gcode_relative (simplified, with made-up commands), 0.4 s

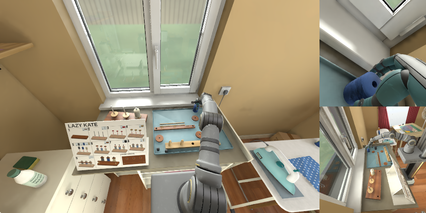R 678 -214 63, 0 0 -100, 97 -25 0, 55, tips 13 6 105, 18 73 105, 3 73 105. Base. Camera 22 153 717, 72 -5 -69, -6 -100 0

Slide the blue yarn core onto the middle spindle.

G91 G1 X0.1 Y0.0 Z-0.3 A0.0 B0.0 C0.0 S44.8
M100 (thumb) -0.2 4.8 0.0
M100 (index) 0.1 -4.4 0.0
M100 (middle) 1.0 -5.2 0.0
